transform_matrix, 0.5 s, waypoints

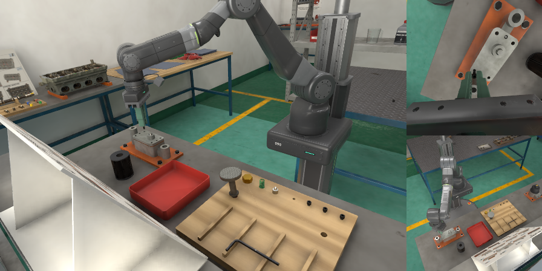R 576 -391 98, -1 0 -100, 84 54 -1, 9. Base. Camera 1056 329 465, -65 -60 -46, -65 76 -7
matrix: -0.543 0.840 -0.009 0.576 0.840 0.543 0.000 -0.391 0.005 -0.008 -1.000 0.098; gripper: 0.009
base: 0.000 0.000 0.000

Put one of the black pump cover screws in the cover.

matrix: -0.542 0.840 -0.003 0.576 0.840 0.543 0.006 -0.392 0.007 0.001 -1.000 0.090; gripper: 0.000
